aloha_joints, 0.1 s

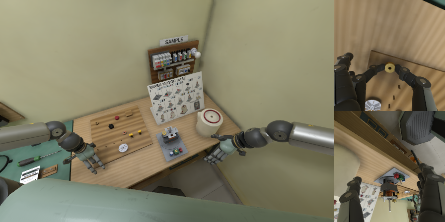R joints 92 69 -124 125 -37 -4 -29, 400 -206 948, 11 46 -88, -97 25 1, 126, tips 0 -76 145, 23 74 147, 0 74 147, -23 74 146. L joints 84 87 -126 114 -50 -16 -24, 300 464 853, 0 0 -100, 71 70 0, 18, tips 0 20 144, 23 -85 141, 0 -16 145, -23 -89 140. Torso joints 852. Base. Head 7 51. Camera 129 10 1573, 62 7 -78, 11 -99 0
[1.462, 1.511, -2.205, 1.986, -0.876, -0.283, -0.416, 0.14, 0.000, 0.020, 0.144, 0.023, -0.085, 0.141, 0.000, -0.016, 0.145, -0.023, -0.089, 0.140, 1.607, 1.211, -2.169, 2.183, -0.640, -0.073, -0.508, 1.00, 0.000, -0.076, 0.145, 0.023, 0.074, 0.147, 0.000, 0.074, 0.147, -0.023, 0.074, 0.146, 0.852, 0.000, 0.000, 0.000, 0.115, 0.890]

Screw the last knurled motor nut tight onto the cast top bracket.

[1.486, 1.542, -2.176, 2.016, -0.933, -0.281, -0.408, 0.03, 0.000, 0.010, 0.140, 0.023, -0.081, 0.143, 0.000, 0.000, 0.139, -0.023, -0.089, 0.141, 1.607, 1.211, -2.169, 2.183, -0.640, -0.073, -0.508, 1.00, 0.000, -0.076, 0.145, 0.023, 0.074, 0.147, 0.000, 0.074, 0.146, -0.023, 0.074, 0.146, 0.852, 0.000, 0.000, 0.000, 0.115, 0.890]
